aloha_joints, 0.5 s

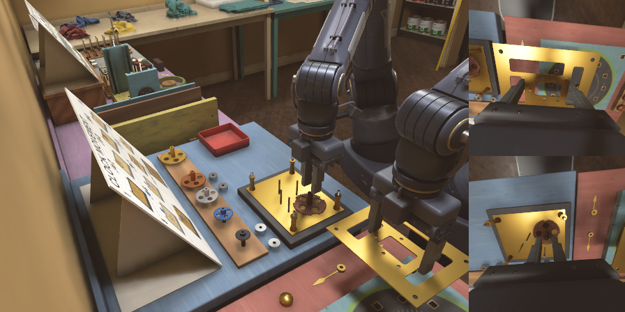R joints -49 36 -23 94 -5 63 31, 429 -10 85, 0 0 -100, -2 100 0, 20. L joints -44 22 -45 101 -5 63 4, 431 209 105, 0 0 -100, -1 100 0, 88. Torso joints 453. Base. Camera 835 442 553, -38 -74 -55, -87 48 -5
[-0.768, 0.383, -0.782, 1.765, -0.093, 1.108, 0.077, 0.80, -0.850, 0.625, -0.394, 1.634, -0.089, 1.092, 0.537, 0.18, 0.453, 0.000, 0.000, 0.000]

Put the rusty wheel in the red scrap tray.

[-0.769, 0.382, -0.782, 1.764, -0.094, 1.111, 0.078, 0.71, -0.832, 0.658, -0.389, 1.673, -0.086, 1.019, 0.534, 0.18, 0.453, 0.000, 0.000, -0.001]
